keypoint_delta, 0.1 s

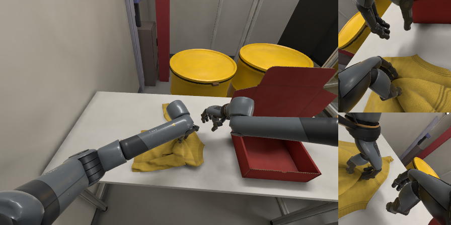R 196 562 465, 0 100 1, -45 0 89, 45, tips 17 16 124, 26 77 125, 6 78 125, -15 77 121. L 67 626 429, -15 95 -27, -48 -31 -82, 29, tips 17 -24 124, 26 -69 124, 6 -70 124, -15 -70 121. Base. Head 7 46. Camera 669, 0 72 70, 100 0 0

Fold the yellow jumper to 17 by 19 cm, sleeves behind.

R500500500502500496498500504t500498500i500501500m500501500r500501500 L496489497503503500507503510t500502500i500498500m500498500r500498500 B500500500
